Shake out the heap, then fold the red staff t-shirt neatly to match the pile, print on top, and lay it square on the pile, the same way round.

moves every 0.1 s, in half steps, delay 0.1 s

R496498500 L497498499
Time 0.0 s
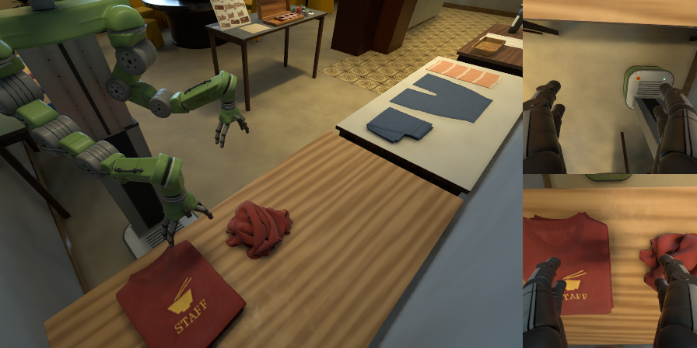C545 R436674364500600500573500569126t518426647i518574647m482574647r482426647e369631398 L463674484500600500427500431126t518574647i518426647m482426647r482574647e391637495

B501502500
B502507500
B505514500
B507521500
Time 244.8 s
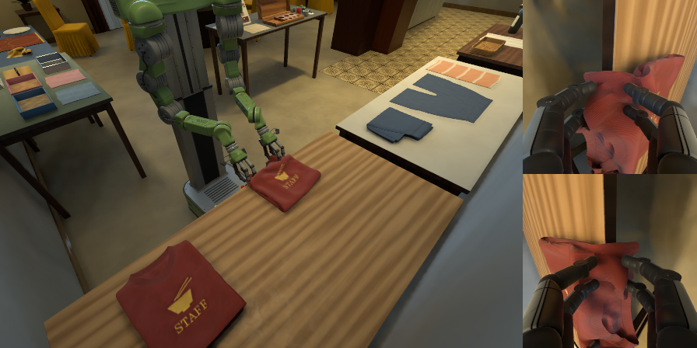C545 R479720462546574452449567554030t519478647i518523647m482523647r482477647e382669528 L517720496547575452551433446033t518524646i518475646m482475646r482527647e458668596

R501496497t500522491i500470487m500470487r500530487 L501496497t500483494i500525490m500525490r500474490
R502498499t500524488i500467482m500467481r500533482 L502496499t500472487i500538479m500539479r500461479
R502498499t500517492i500476488m500475487r500525487 L502496499t500471485i500538477m500538477r500462477
R502498499t500515493i500479490m500477488r500523489 Lt500480490i500527484m500529483r500470483
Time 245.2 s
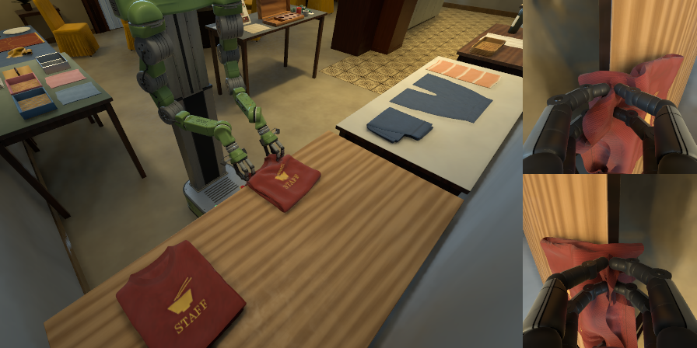C545 R480720462546574452449567554000t519491642i518507641m482508642r482492642e383669528 L518719495547575452551433446000t518510642i518495640m482492641r482509641e458668595

Rt500516493 L500498500i500526485m500528484r500471484
R500496500t500516493i500480490m500477489r500522489 L502496499t500482491i500525486m500527485r500472485
Rt500517492i500479488m500475487r500523487 Lt500479489i500528483m500530482r500470482
R500498500t500517491i500477488r500524487 Lt500478488i500529481m500532480r500468480
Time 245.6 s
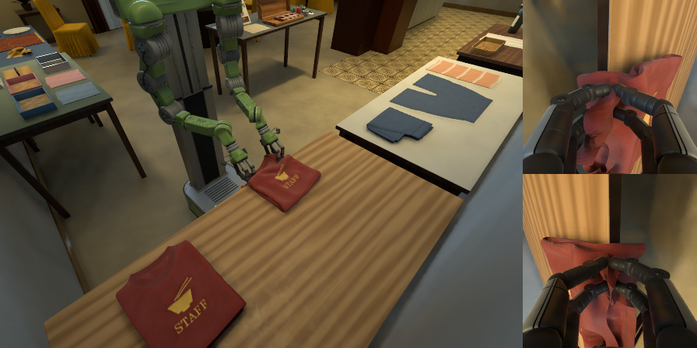C545 R480719461546574452449567554000t519491644i518507642m482509643r482492643e383669528 L518719494547575452551433446000t518509643i518495641m482492642r482509642e458668595

R502500499t500520489i500473484m500471483r500528483 Lt500477487i500531480m500533479r500467479
Rt500523487i500470481m500468479r500532480 Lt500476486i500532478m500534477r500466477
Rm500467479 Lt500475485m500535476r500465476
Rt500525485i500468479m500465477r500534477 Li500533477
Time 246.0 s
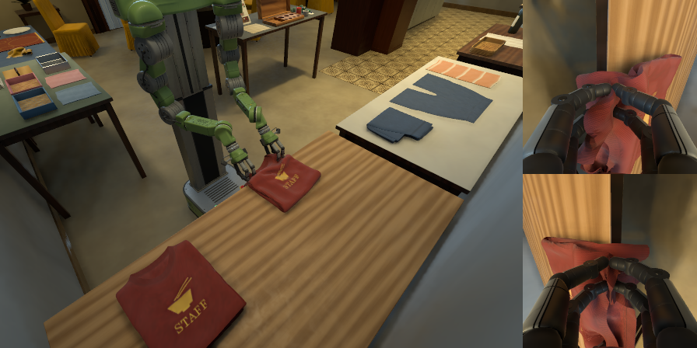C545 R481719461546574452449567554000t519492644i518507643m482508643r482492643e384669527 L518719494547575452551433446000t518509643i518495642m482492643r482509643e458668595

Rt500526484i500466477m500464475r500535475
hold
Rr500536475
Ri500465476m500463474
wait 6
R495498503 L498498504
R491498508 L495498508
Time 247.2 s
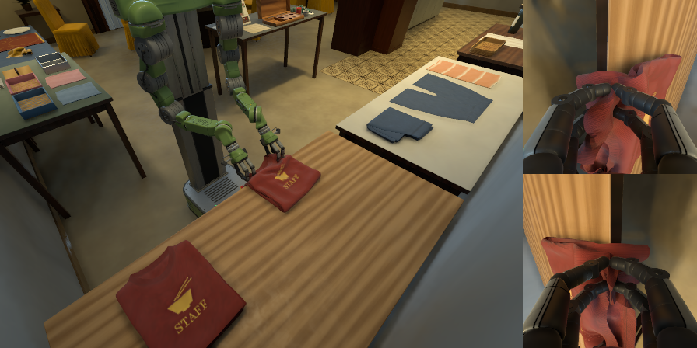C545 R481719461546574452449567554000t519492644i518507643m482508644r482492643e384669527 L518719494547575452551433446000t518509643i518495642m482492643r482509643e458668595

R489500509 L492500510
R489500509 L491500512498500501500
R490500511 L493500511
R490498511 L493498511
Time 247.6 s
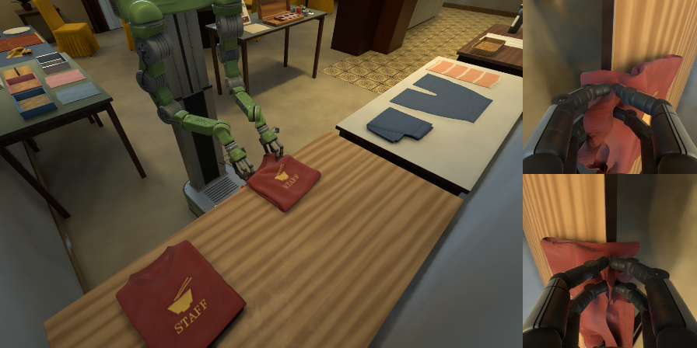C545 R479719463546574452448567554000t519492644i518507643m482508644r482492643e382668529 L517719496546575452552433446000t518509643i518495642m482492643r482509643e457668597

R489498509 L492498510
R491498508 L492500510
R494500506
hold
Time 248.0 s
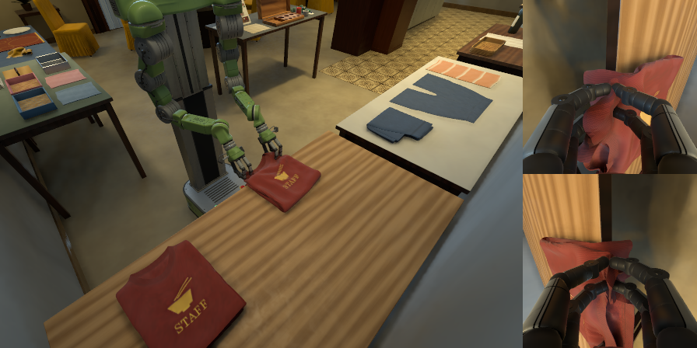C545 R477719465546574452449567554000t519492644i518507643m482508644r482492643e379668530 L515719498546574452552433446000t518509643i518495642m482492643r482509643e456667599

hold
hold
hold
R498498501
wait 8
R502500499 L502498499 B499500500
R502500496 L503498498 B497500500
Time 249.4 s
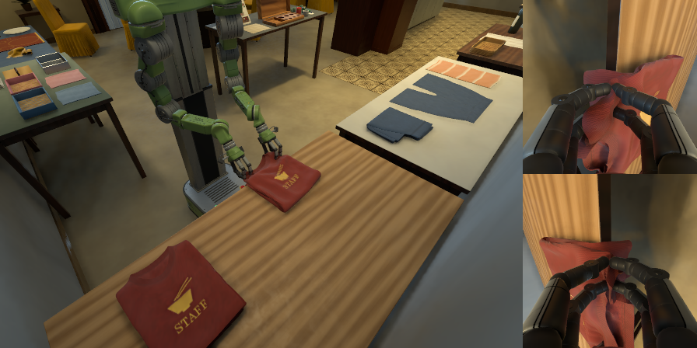C545 R476719465546574452449567554000t519492644i518507643m482508644r482492643e379668530 L515719498546574452552433446000t518509643i518495642m482492643r482509643e456667599

R504498495 L504498495 B495500500
R506496494 L506498494 B494500500
R508498490 L509500492 B493500500
R512498488 L512500488 B491500500
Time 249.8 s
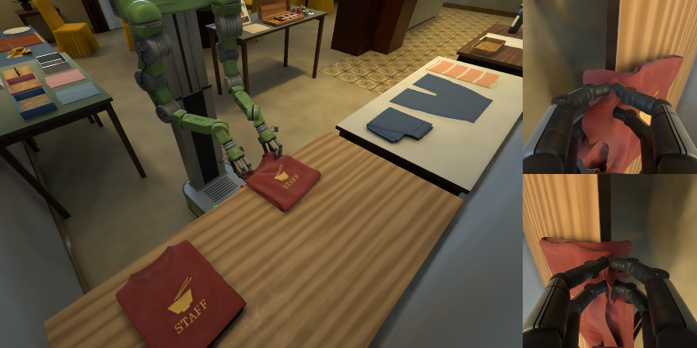C545 R476719465546574452448567554000t519492644i518507643m482508644r482492643e379668530 L515719498546574452552433446000t518509643i518495642m482492643r482509643e456667599

R513498487 L512498485 B490500500
R514498484 L515498486 B489500500
R516498483 L516498483 B488500500
R517500482 L516498481 B486500500
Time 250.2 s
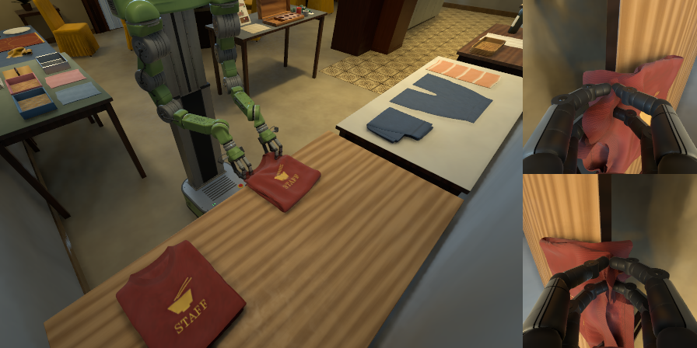C545 R477719465546574452448567554000t519492644i518507643m482508644r482492643e380669532 L516719498546574452552433446000t518509643i518495642m482492643r482509643e454668598

R518498480 L518498480 B485500500
R518498480 L519498481 B485500500
R518498480 L521498480 B485500500
R521500477 L521498477 B484500500
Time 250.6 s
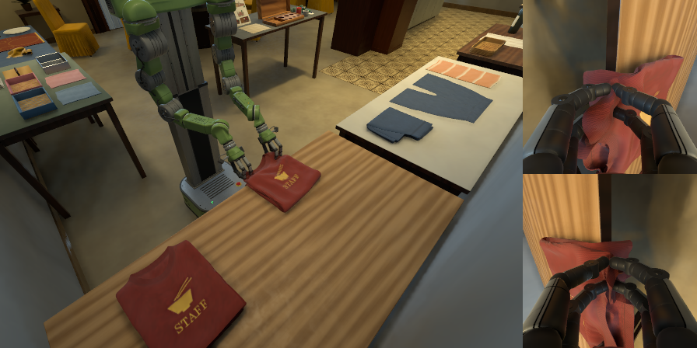C545 R476719465546574452448567554000t519492644i518507643m482508644r482492643e381669533 L515719498546575452552433446000t518509643i518495642m482492643r482509643e453668598

R523498476 L520498476 B484500500
R521498477 L520498479 B484500500
R520498479 L521498477 B484500500
R520498479 L521498477 B484500500
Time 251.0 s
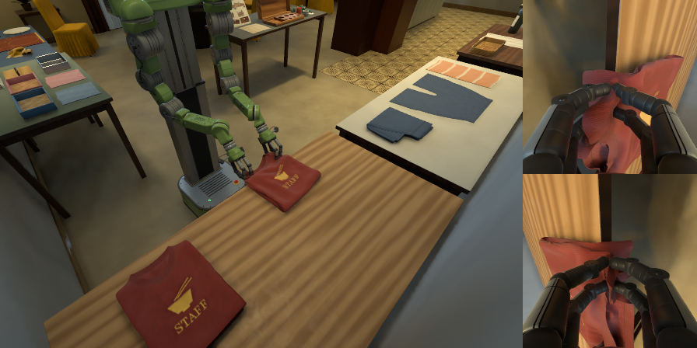C545 R477719464546574452449567554000t519492644i518507643m482508644r482492643e382668535 L516719498546574452552433446000t518509643i518495642m482492643r482509643e451667597

R520498479 L520498479 B484500500
R520498479 L520498479 B484500500
R518498480 L518498480 B485500500
R516498481 L517498482 B486500500
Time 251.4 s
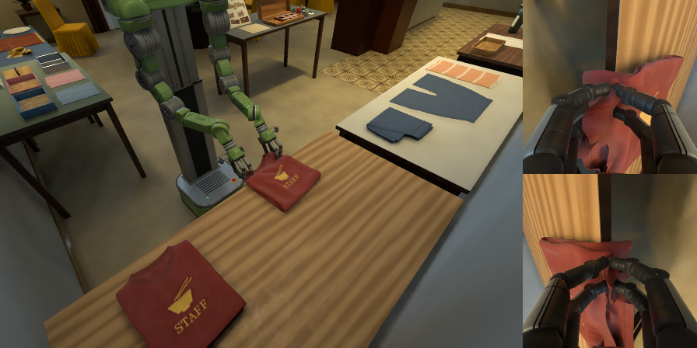C545 R477719465546574452449567554000t519492644i518507643m482508644r482492643e383668536 L516719498546574452552433446000t518509643i518495642m482492643r482509643e450666596

R517498482 L517498482 B487500500
R516498483 L516498483 B488500500
R514498484 L512498485 B489500500
R512498488 L512498488 B490500500
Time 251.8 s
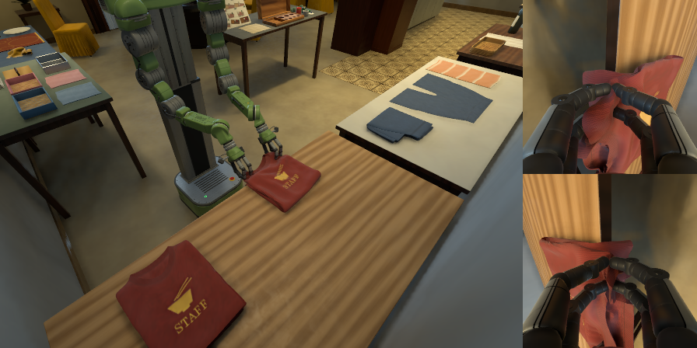C545 R477719464546574452449567554000t519492644i518507643m482508644r482492643e383667537 L515719498546574452552433446000t518509643i518495642m482492643r482509643e449665595

R510498489 L510498489 B492500500
R506498491 L508498490 B493500500
R506498494 L506500494 B495500500
R505498497 L504498495 B496500500
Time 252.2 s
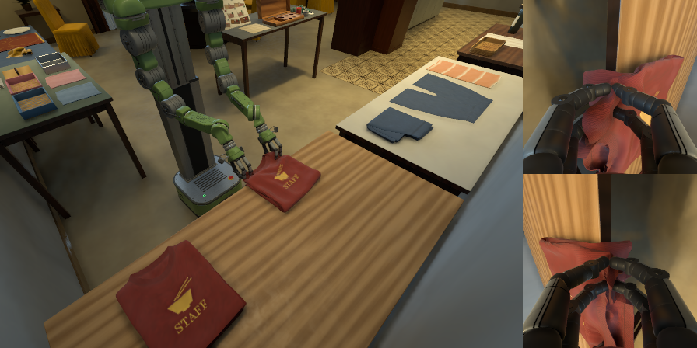C545 R476719465546574452449567554000t519492644i518507643m482508644r482492643e384666538 L515719498546574452552433446000t518509643i518495642m482492643r482509643e448664595

R503500498
L500498500
hold
hold
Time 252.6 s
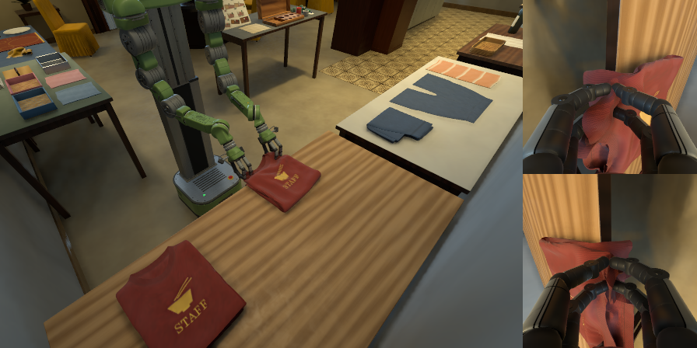C545 R477719465546574452449567554000t519492644i518507643m482508644r482492643e384665538 L515719498546574452552433446000t518509643i518495642m482492643r482509643e448664595

hold
hold
hold
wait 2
Re502508499 Le502508499
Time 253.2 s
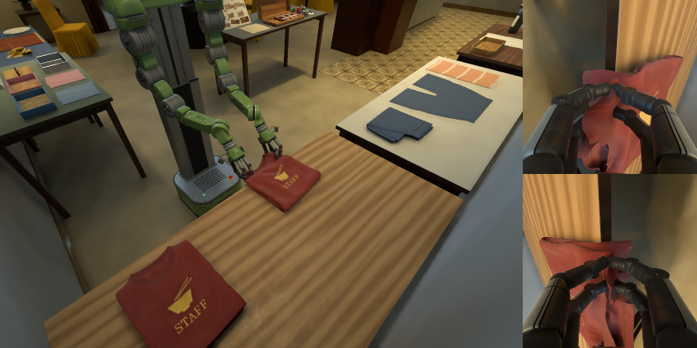C545 R477719465546574452449567554000t519492644i518507643m482508644r482492643e384666538 L515719498546574452552433446000t518509643i518495642m482492643r482509643e448664595

Re502514499 Le502514499
R498496501e502516499 Le500516500
Re502518499 L500494500e502516499
Re502520499 Le502520499
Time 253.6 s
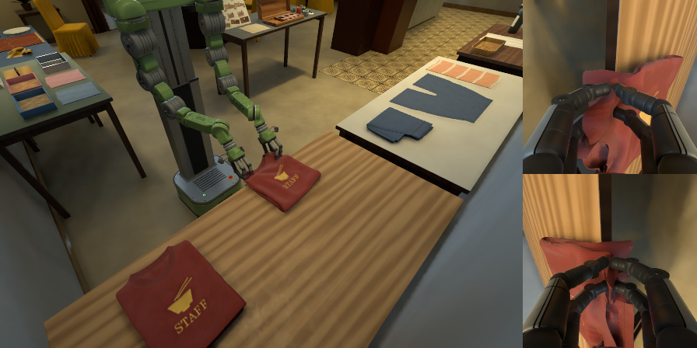C545 R477719464546574452449567554000t519492644i518507643m482508644r482492643e384668538 L515719498546574452552433447000t518509643i518494642m482492643r482509643e448666595

Re502522499 Le502524499
Re502524499 Le501526497
Re503526498 Le501526497
Re504526495 L498496501e502524496
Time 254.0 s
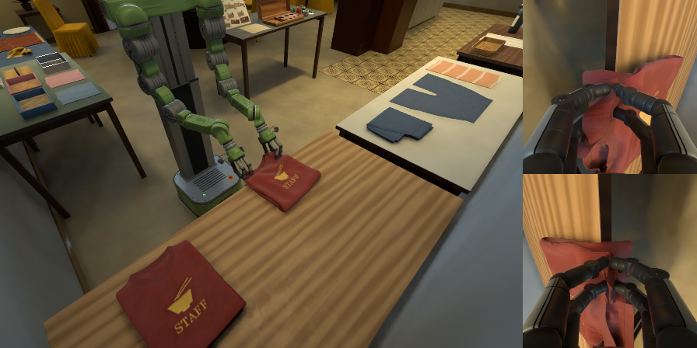C545 R477719465546574452449567554000t519492644i518507643m482508644r482492643e383673538 L516719498546574452552433447000t518509643i518494642m482492643r482509643e448671595

Re504524495 Le502522496
Re504520495 Le502520496
Re504518495 Le502518496
Re504518495 Le502516496
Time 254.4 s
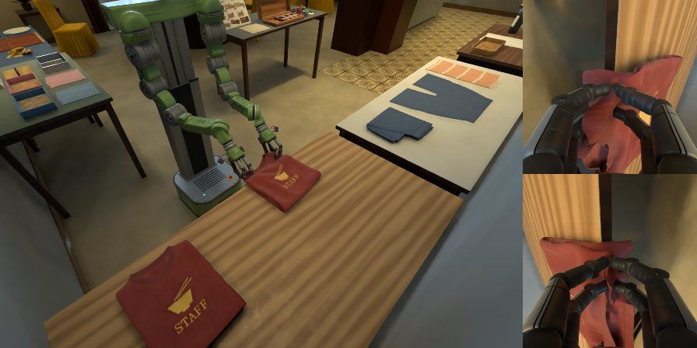C545 R477719465546574452449567554000t519492644i518507643m482508644r482492643e384678538 L515719498546574452552433446000t518509643i518494642m482492643r482509643e448676595

Re504516495 Le502516496
Re504514495 Le502514496
Re502512496 Le502512496
Re502510496 Le502510496
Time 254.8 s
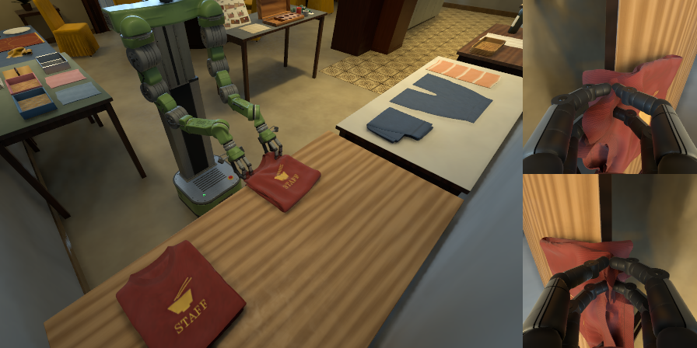C545 R477719464546574452449567554000t519492644i518507643m482508644r482492643e384682537 L515718498546574452552433446000t518509643i518494642m482492643r482509643e448680595

Re502510496 Le502510496
Re502510496 Le502510496
Re502510496 Le502508496
Re502508496 Le502508496
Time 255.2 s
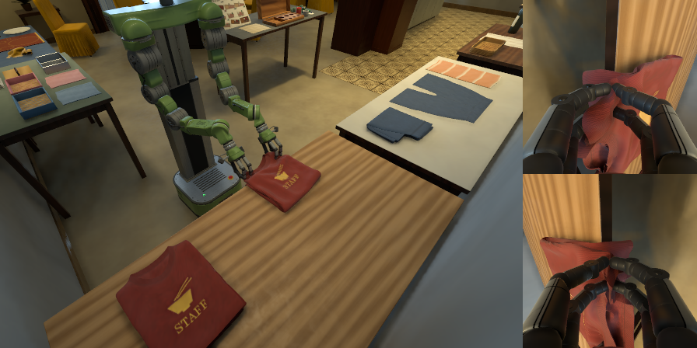C545 R477719464546574452449567554000t519492644i518507643m482508644r482492643e384684537 L515718498546574452552433446000t518509643i518494642m482492643r482509643e448682594

Re502506496 Le502508496
Re502506496 Le502506496
Re502506496 Le502504496
Re502506496 Le502504496
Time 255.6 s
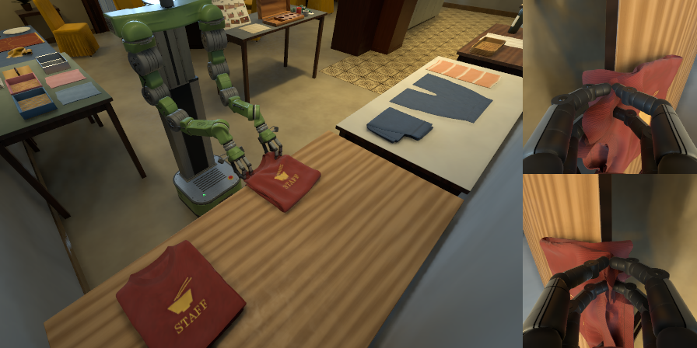C545 R477719464546574452449567554000t519492644i518507643m482508644r482492643e385686537 L515718498546574452552433446000t518509643i518494642m482492643r482509643e448684594

Re502504496 Le502506496
Re502504496 Le502506496
Re502504496 Le502504496
Re502504496 Le502502496
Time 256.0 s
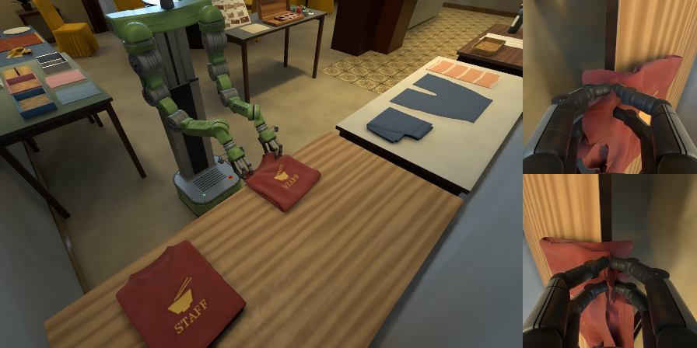C545 R477719464546574452449567554000t519492644i518507643m482508644r482492643e385687537 L515718498546574452552433446000t518509643i518494642m482492643r482509643e448685594

Re502504496 Le502502496
Re502504496 Le502504496
Re502504496 Le502504496
Re502502496 Le502504496
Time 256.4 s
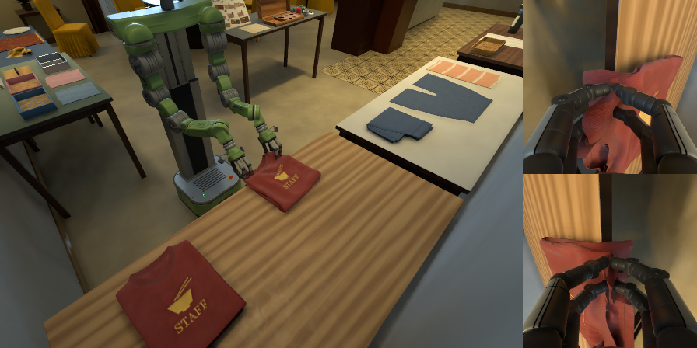C545 R477719464546574452449567554000t519492644i518507643m482508644r482492643e385688537 L515719498546575452552433446000t518509643i518494642m482492643r482509643e448686594

Re502502496 Le502502496
Re502502496 Le501502497
Re502502496 Le501502497
Re502502496 Le502502496
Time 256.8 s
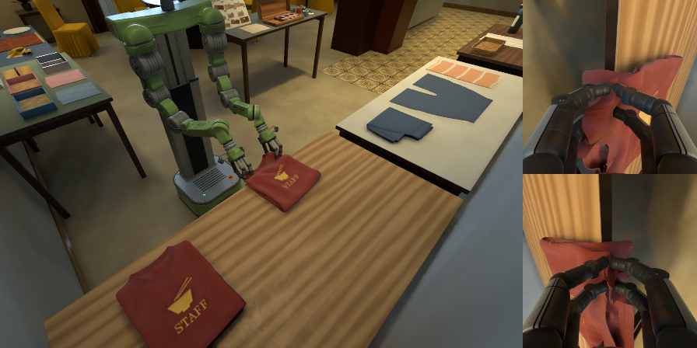C545 R477719464546574452449567554000t519492644i518507643m482508644r482492643e385689537 L515719498546574452552433446000t518509643i518495642m482492643r482509643e448687594

Re502502496 Le502502496
Re502502496 Le502502496
Re503510498 Le502510496
Re505518497 Le504518495
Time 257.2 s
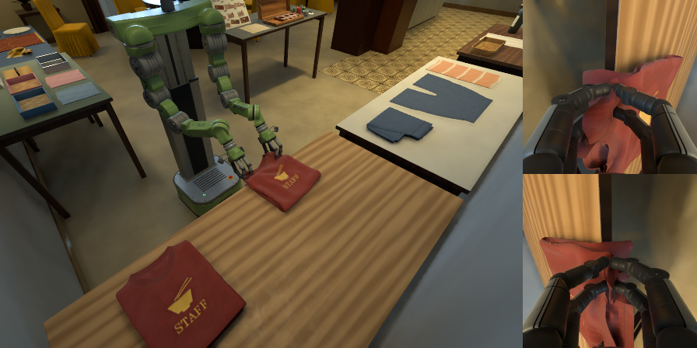C545 R477719464546574452449567554000t519492644i518507643m482508644r482492643e385690537 L515719498546575452552433446000t518509643i518495642m482492643r482509643e449688594

hold
hold
hold
hold
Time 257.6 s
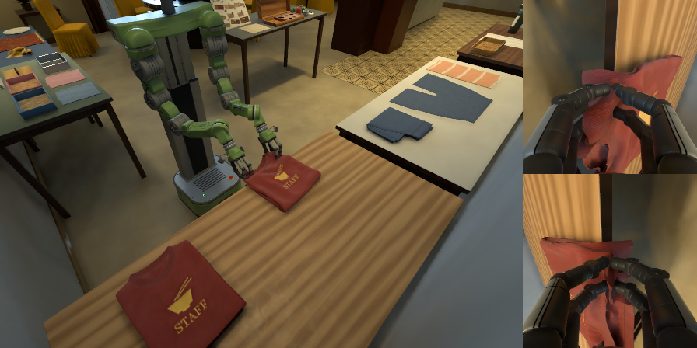C545 R477719464546574452449567554000t519492644i518507643m482508644r482492643e386692536 L515718498546574452552433446000t518509643i518494642m482492643r482509643e449690593

hold
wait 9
R496498505 L496498505
R493498507 L493498507
R492498510 L491498508
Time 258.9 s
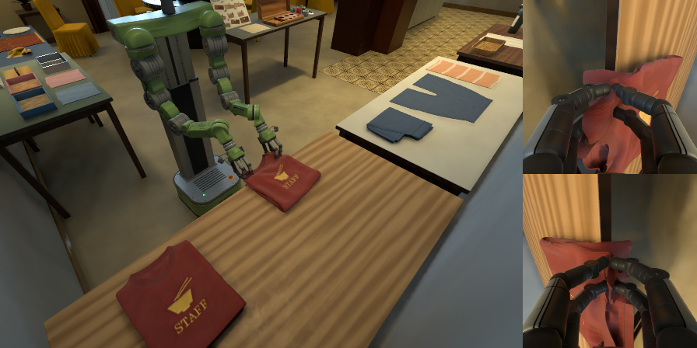C545 R476719465546574452449567554000t519492644i518507643m482508644r482492643e385692537 L515718498546574452552433446000t518509643i518495642m482492643r482509643e449690593

R494498509i500467478m500464476r500535476 L494498509
R494500506t500523486i500469480m500466478r500533478 L496498505
Rt500521488i500472484m500470482r500529482 L498500504t500477487i500531480m500532479r500467479
Rt500515492i500480490m500477488r500522488 L498500504t500480489i500527484m500529483r500471483
